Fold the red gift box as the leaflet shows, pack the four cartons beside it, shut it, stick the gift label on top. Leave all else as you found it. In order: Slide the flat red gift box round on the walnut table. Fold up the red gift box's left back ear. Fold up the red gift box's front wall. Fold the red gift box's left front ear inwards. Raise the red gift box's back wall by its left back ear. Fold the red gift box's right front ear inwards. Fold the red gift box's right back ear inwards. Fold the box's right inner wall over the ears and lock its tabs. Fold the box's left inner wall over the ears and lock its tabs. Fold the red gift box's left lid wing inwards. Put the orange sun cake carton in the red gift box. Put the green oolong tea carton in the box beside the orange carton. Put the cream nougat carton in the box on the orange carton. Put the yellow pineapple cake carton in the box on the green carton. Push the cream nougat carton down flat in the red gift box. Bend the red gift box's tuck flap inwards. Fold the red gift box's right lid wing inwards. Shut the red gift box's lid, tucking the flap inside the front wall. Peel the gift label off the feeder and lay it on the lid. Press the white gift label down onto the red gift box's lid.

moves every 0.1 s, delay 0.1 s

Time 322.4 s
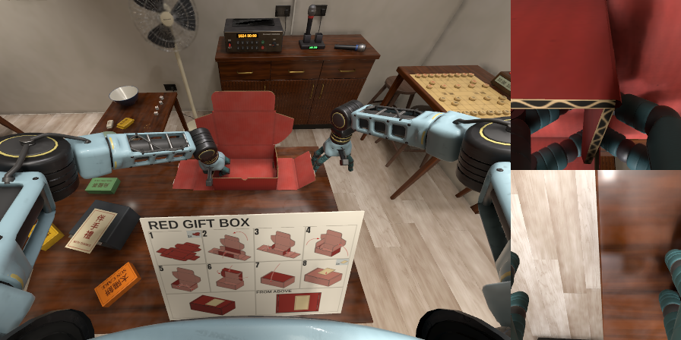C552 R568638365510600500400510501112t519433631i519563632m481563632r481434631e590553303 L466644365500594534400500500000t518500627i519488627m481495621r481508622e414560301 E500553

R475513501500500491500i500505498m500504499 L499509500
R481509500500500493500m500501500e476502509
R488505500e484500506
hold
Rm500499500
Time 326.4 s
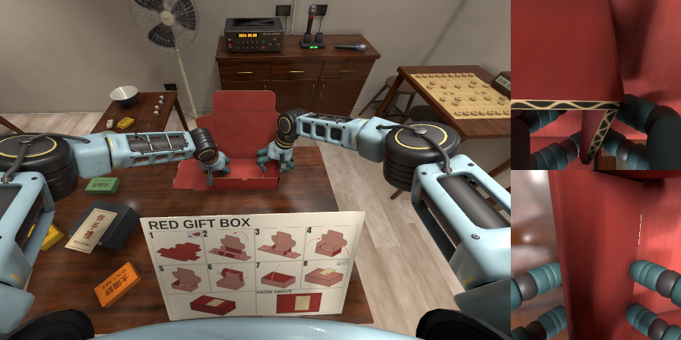C552 R517643365483598499402483500037t519475611i519528614m481528614r481475612e567559308 L467644365501594534400501500000t518500627i519487627m481495621r481508622e415560300 E500553

R504507500500500488500t500502498i500495497m500494497
R505506500500500490500i500495497r500503498
R505505501500500492500t500504497i500494495m500494495r500504496
R505504500500500493500
R504503500500500494500
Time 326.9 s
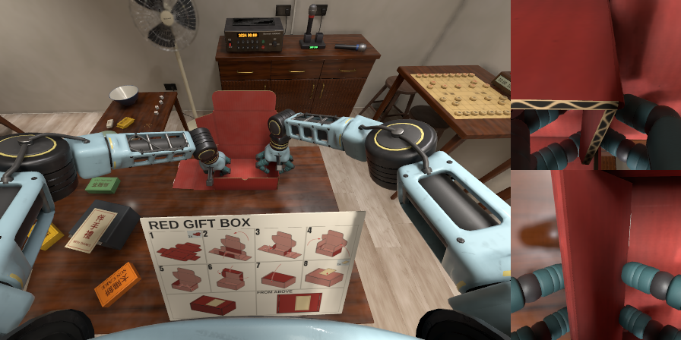C552 R519645365496600499400496500028t519479608i519523610m481523610r481480608e561560308 L467644365501594534400501500000t518500627i519487627m481495621r481508622e415560300 E500553

hold
hold
hold
R501500500
hold
hold
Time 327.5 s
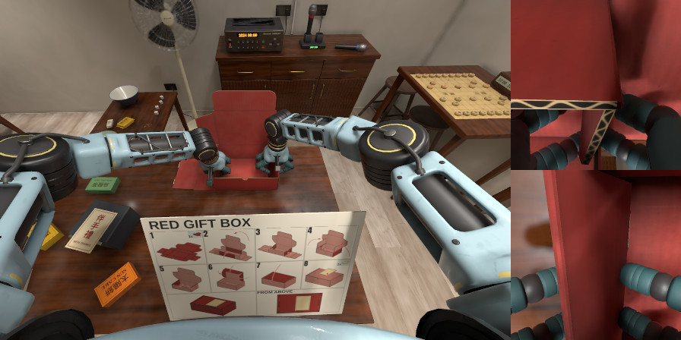C552 R519645365500600499400500500026t519480608i519522609m481523609r481480607e560560308 L467644365501594534400501500000t518500627i519487627m481495621r481508622e415560300 E500553

hold
hold
R503501500
R505502500
hold
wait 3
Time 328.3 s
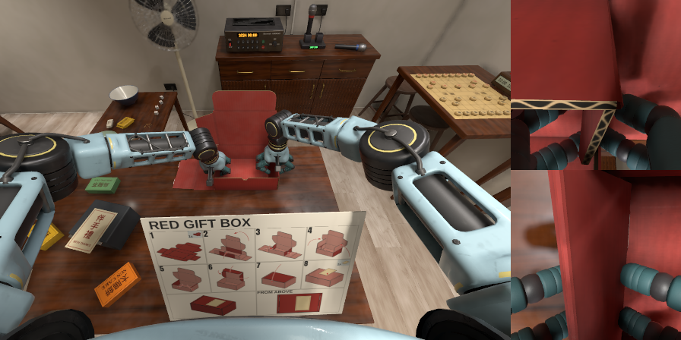C552 R520646365500600500400500500026t519480607i519523609m481523609r481480607e560560308 L467644365501594534400501500000t518500627i519487627m481495621r481508622e415560300 E500553

hold
hold
R501500500
hold
Ri500497498r500501500
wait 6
R503501500
R504501500
R504501500501500500500
hold
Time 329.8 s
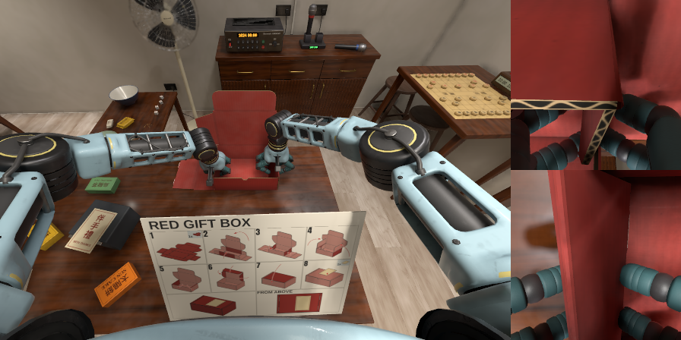C552 R520646365500600500400500500026t519480607i519522609m481523609r481481607e560560308 L467644365501594534400501500000t518500627i519487627m481495621r481508622e415560300 E500553

Rt500501499i500496498m500496497r500501499
Ri500495498m500495497
Rt500502499m500494497r500502499
hold
hold
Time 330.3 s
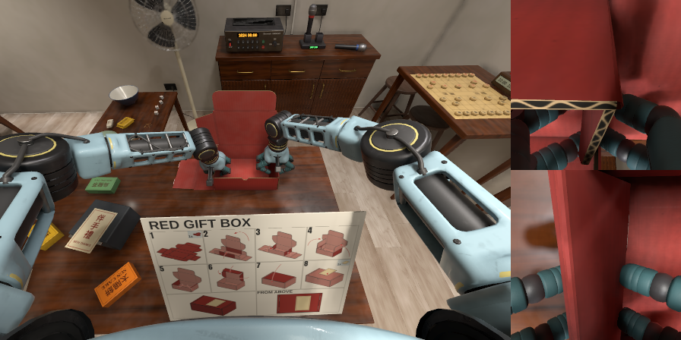C552 R520646365500600500400500500024t519482607i519522608m481522608r481483606e561560308 L467644365501594534400501500000t518500627i519487627m481495621r481508622e415560300 E500553

Ri500495498
hold
hold
R503503500499500496500t500502499i500494497m500493497r500502499 L499504501
R503504500499500491500t500503498i500491495m500491495r500505497 L500499501501499501500i500515494r500490494
R503504500t500505497i500488493m500488493r500508496
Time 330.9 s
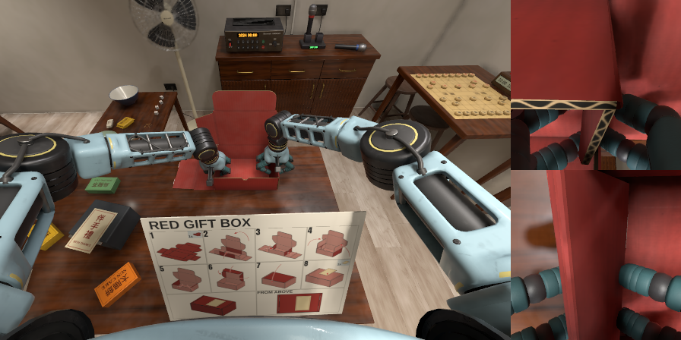C552 R520646365502600500400502500022t519482607i519521608m481521608r481483606e558560307 L467644365501594534400501500000t518500627i519487627m481494621r481508622e415560300 E500553

Rt500507497m500488494r500509496 L500499501
R502501499500500498500t500507496i500491495m500490495r500509496 L500499500m500509496
Rt500507496i500492495 Lm500509497
Ri500492495m500491494r500508496
Rt500506496i500491494m500490493r500508495
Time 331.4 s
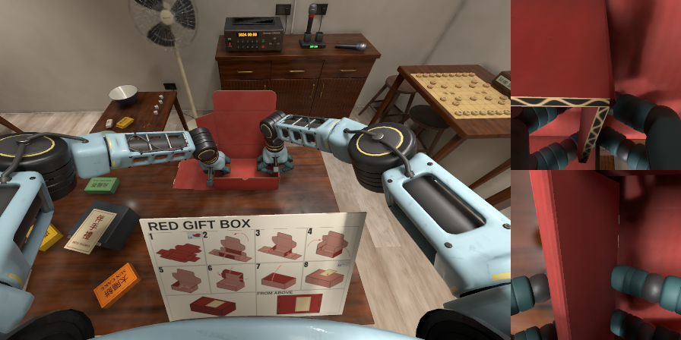C552 R521647364509600500400509500014t519486606i519516606m481516607r481486605e556561306 L467644364500594534400501499000t518499626i519485628m481495622r481509622e415560299 E500553

Rr500508495
Rm500490493
R500500498
hold
Rt500507495i500489493m500488491r500510494
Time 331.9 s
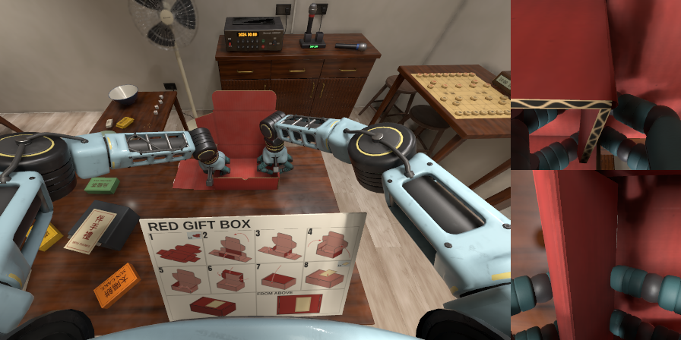C552 R521647364509600499400509500013t519487606i519515606m481516607r481487604e556561306 L467644364500594534400501499000t518499626i519485628m481495622r481509622e415560299 E500553

R500498498
Rt500507494i500489492m500488490r500511493
Rt500507494i500489491m500488490
Ri500488491m500488490
Rm500487490r500511493
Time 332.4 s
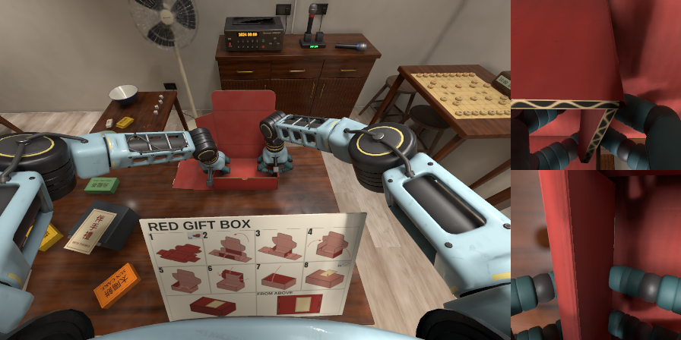C552 R521647364509600499400509500010t519488606i519514606m481514606r481488604e556561306 L467644364500594534400501499000t518499626i519485628m481495622r481509622e415560299 E500553

Rt500507493i500488490m500487489
Rt500508493i500488490m500487489r500511492
Ri500487489
Rm500486488r500512491
Rr500511492
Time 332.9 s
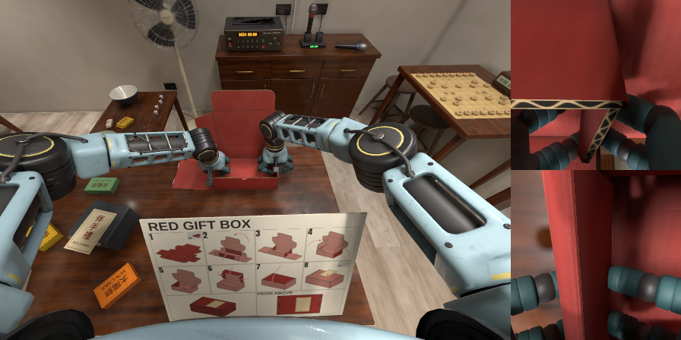C552 R521647364509600499400509500008t519489606i519513606m481513606r481489603e556561306 L467644364500594534400501499000t518499626i519485628m481495622r481509622e415560299 E500553

hold
Rt500507493r500511493
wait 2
R500503498i500488490m500488489r500510493
R500508498
R500512498
R499514498i500490491m500489490r500509495
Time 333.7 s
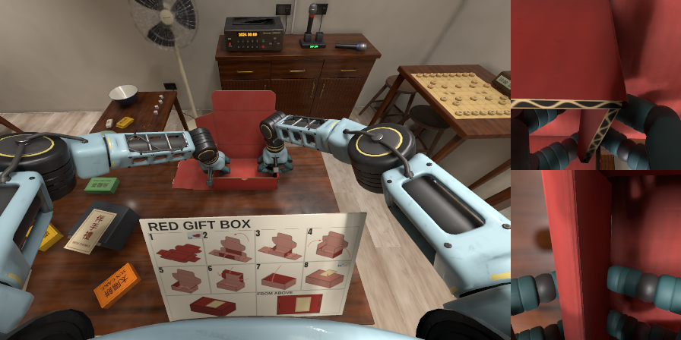C552 R521648364509600499400509501006t519489605i519512605m481512605r481490602e555562306 L467644364500594534400501499000t518499626i519485628m481495622r481509622e415560299 E500553

R499513498i500491493m500490492r500508497
R499510498i500494497m500493496
Rt500505494i500494495m500493495r500508495
hold
Rt500505495i500494496
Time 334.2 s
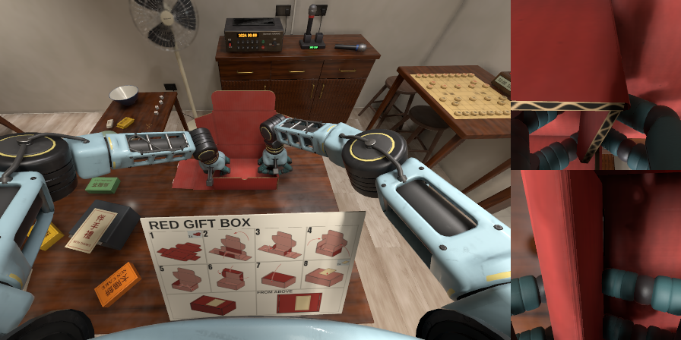C552 R521649365508600500400508501003t519489605i519509601m481509602r481490602e554564307 L467644365500594535400501499000t518499626i519485628m481495622r481509622e415560300 E500553

Rm500493496
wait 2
R499510498t500503497i500497499m500496499r500505498
R499512498500500500500t500501498i500500501m500499501r500503500
R499514498501500500500t500500499i500502502m500501502r500501501
R499515498i500503503m500502503r500500502
R499515497t500500499i500504503m500503503r500500502
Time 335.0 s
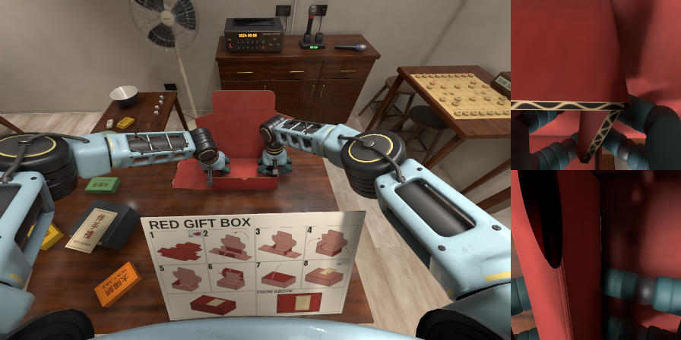C552 R521650366508600501400508501007t519487606i519510603m481510603r481488603e554564307 L467644365500594535400501499000t518499626i519485628m481495622r481509622e415560300 E500553

R500516497500499500500t500502500i500501502m500501502r500502501
Rt500504500i500499501m500499501r500504500 L501501501500500500500
hold
hold
Rr500504499
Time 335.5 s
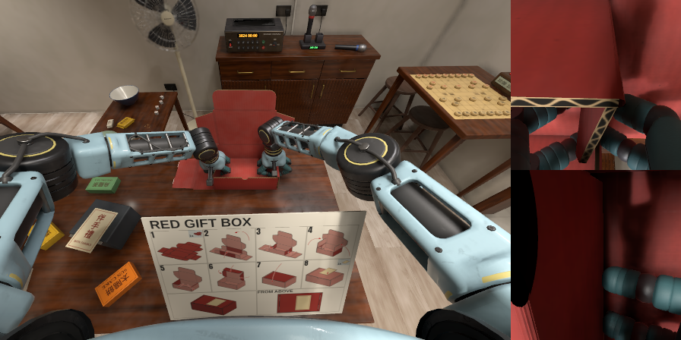C552 R521651366511599501401511500008t519487607i519511605m481511605r481487606e552565306 L467643365501594535400501499000t518498626i519485628m481495622r481509622e415560301 E500553

hold
Ri500500501m500500501
R501513498
R501515498r500504499
Rt500503499
hold
R501515498
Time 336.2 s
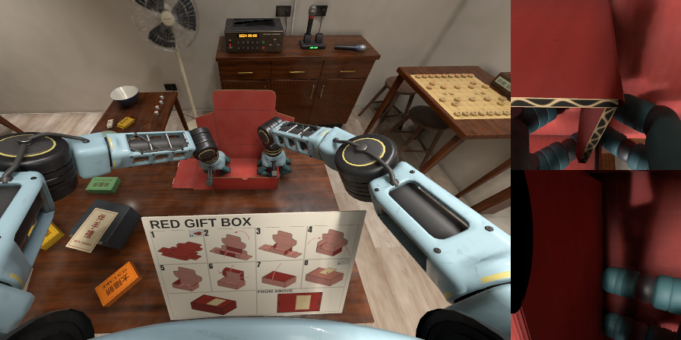C552 R521652366511599502401511500008t519486608i519510604m481511604r481486607e552566306 L467643366501594535400501499000t518498626i519485628m481495622r481509622e415560301 E500553

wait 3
R501516497501500503500
R501517497
hold
R502517497501500503500
hold
hold
